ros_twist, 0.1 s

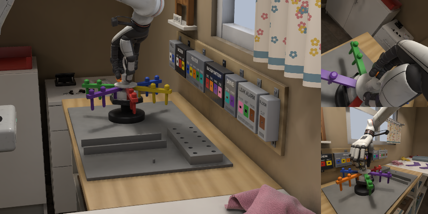R 563 29 170, 0 0 -100, -28 96 0, 40, tips 21 36 176, 30 97 178, 6 97 178, -18 98 173, -39 101 155. Base. Camera 243 -1760 583, 23 93 -28, 97 -24 0

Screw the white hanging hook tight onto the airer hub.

twist: {linear: {x: 0.000, y: 0.000, z: 0.000}, angular: {x: 0.00, y: 0.00, z: 0.00}}
gripper: {position: 0.040}
thumb: {thumb_x: -0.001, thumb_y: 0.021, thumb_z: 0.000}
index: {index_x: 0.000, index_y: -0.010, index_z: 0.000}
middle: {middle_x: 0.000, middle_y: -0.026, middle_z: -0.002}
ring: {ring_x: 0.000, ring_y: -0.035, ring_z: 0.000}
little: {little_x: -0.008, little_y: -0.024, little_z: 0.001}
cmd_vel: {linear: {x: 0.000, y: 0.000}, angular: {z: 0.00}}
